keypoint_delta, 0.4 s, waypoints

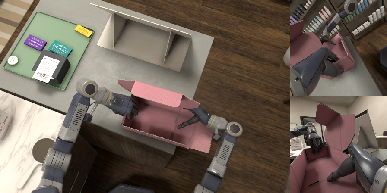R 141 1169 339, -86 51 2, -29 -53 79, 96, tips 20 -9 124, 23 101 125, 4 107 126, -13 107 122, -28 105 102. L -71 1158 331, 18 98 -4, -95 18 27, 16, tips 15 -32 126, 22 -61 128, 4 -64 125, -13 -62 123, -29 -61 110. Base. Camera 2096, 0 94 34, 100 0 0

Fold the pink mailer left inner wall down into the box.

R498507500500503505500498501t479496496i500499500m500500500r500499500l501499501 L488506506530495489500499498t502472490i498524492m500506498r501506498l501504499 B500500500
